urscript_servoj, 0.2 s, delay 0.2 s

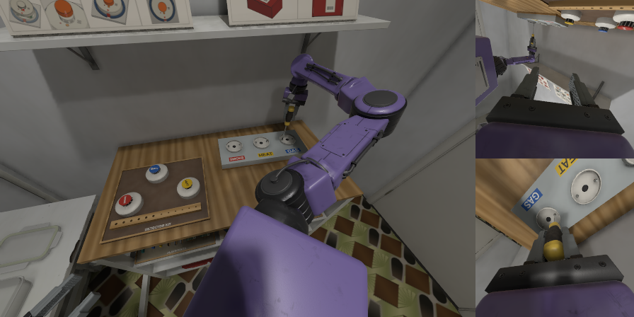R joints 58 125 108 78 -39 -103 68, 168 -758 211, 1 -1 -100, 99 15 0, 30. L joints 79 73 76 122 14 -47 -103, 396 82 194, 0 -100 -6, 100 0 -1, 60. Torso joints 804. Base. Head -62 49. Camera 86 -68 647, 30 -58 -75, -89 -46 0
servoj([1.0110, 2.1881, 1.8932, 1.3545, -0.6739, -1.7958, 1.1912]) # right
rq_move(173) # right
servoj([1.3857, 1.2825, 1.3235, 2.1243, 0.2459, -0.8273, -1.7936]) # left
rq_move(91) # left
set_torso([0.804])
set_base([0.000, 0.000, 0.0000])
set_head([-1.0906, 0.8562])

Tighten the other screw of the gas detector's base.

servoj([0.7506, 2.2241, 1.9203, 1.3350, -0.5324, -1.6416, 2.0166]) # right
rq_move(199) # right
servoj([1.3846, 1.2802, 1.3230, 2.1225, 0.2459, -0.8266, -1.7947]) # left
